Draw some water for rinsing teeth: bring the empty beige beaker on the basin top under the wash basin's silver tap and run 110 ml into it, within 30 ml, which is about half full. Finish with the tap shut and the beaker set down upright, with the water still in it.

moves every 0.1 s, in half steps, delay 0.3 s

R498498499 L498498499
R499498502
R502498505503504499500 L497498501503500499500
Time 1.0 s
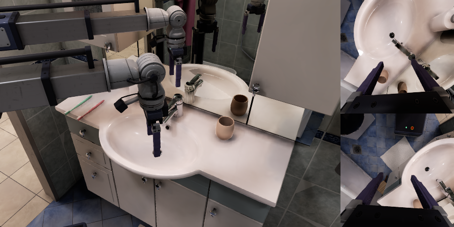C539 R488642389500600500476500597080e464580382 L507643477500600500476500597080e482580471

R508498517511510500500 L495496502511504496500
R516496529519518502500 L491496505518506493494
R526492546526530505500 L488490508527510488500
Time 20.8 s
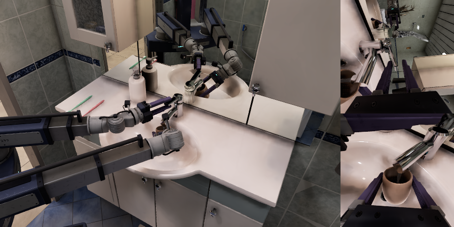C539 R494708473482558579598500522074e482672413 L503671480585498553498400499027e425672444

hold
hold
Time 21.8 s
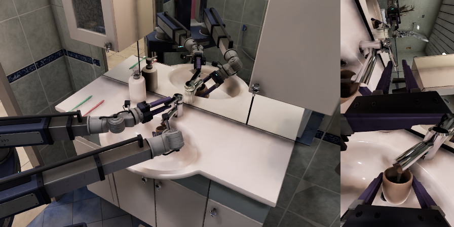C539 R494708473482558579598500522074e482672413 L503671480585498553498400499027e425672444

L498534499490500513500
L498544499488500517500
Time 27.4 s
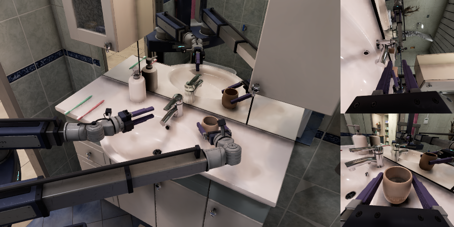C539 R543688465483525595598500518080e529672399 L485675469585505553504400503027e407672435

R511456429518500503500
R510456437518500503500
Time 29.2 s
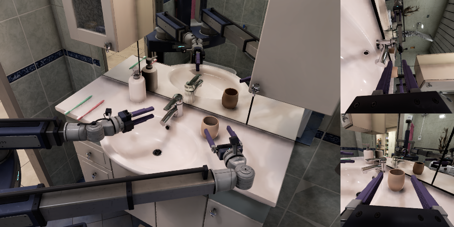C539 R547676443482507598598500518080e533672378 L485675469585505553504400503027e407672435

hold
hold
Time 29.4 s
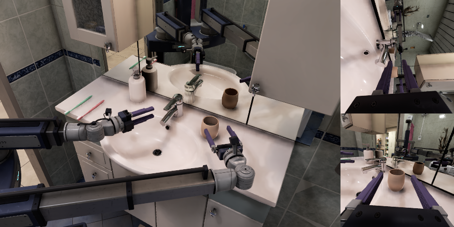C539 R547676443482507598598500518080e533672378 L485675469585505553504400503027e407672435

hold
hold
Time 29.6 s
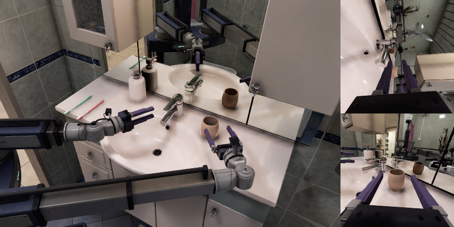C539 R547676443482507598598500518080e533672378 L485675469585505553504400503027e407672435

hold
hold
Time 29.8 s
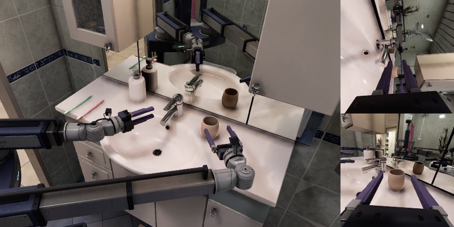C539 R547676443482507598598500518080e533672378 L485675469585505553504400503027e407672435

hold
hold
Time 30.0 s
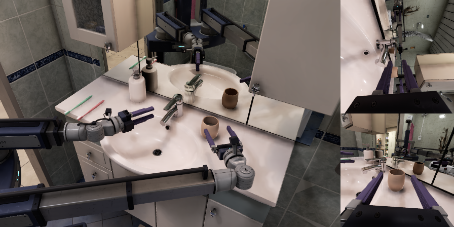C539 R547676443482507598598500518080e533672378 L485675469585505553504400503027e407672435

hold
hold
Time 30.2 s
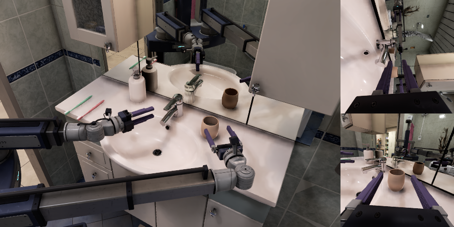C539 R547676443482507598598500518080e533672378 L485675469585505553504400503027e407672435

hold
hold
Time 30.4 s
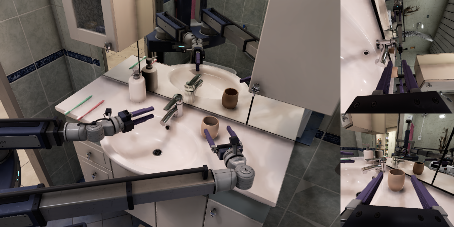C539 R547676443482507598598500518080e533672378 L485675469585505553504400503027e407672435

done
